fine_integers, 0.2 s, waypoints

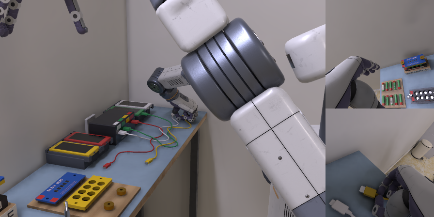R 222 -857 794, 0 -26 -97, -100 0 0, 0, tips 18 37 105, 19 52 107, 6 44 69, -10 40 61, -21 40 55. L 529 -49 1260, 0 0 -100, -100 0 0, 96, tips 15 12 123, 21 -106 124, 4 -106 125, -13 -107 122, -28 -104 102. Base. Camera 364 593 1337, -3 -95 -32, -100 4 0
22152,-85750,79440,20794,-20825,2726,0,1798,3707,10508,1948,5191,10663,642,4387,6901,-958,3980,6144,-2057,3958,5526,52862,-4888,125978,22226,-22197,12,9600,1508,1198,12309,2107,-10567,12423,399,-10621,12529,-1252,-10689,12155,-2813,-10439,10221,0,0,0

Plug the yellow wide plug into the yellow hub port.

22069,-85755,79042,20770,-20869,2673,0,1789,4219,10309,2023,4736,10441,642,4387,6601,-958,3980,5844,-2057,3958,5326,52882,-4992,125962,22230,-22201,-1,9600,1508,1198,12309,2107,-10566,12423,400,-10620,12530,-1252,-10689,12154,-2813,-10438,10221,9,-4,4
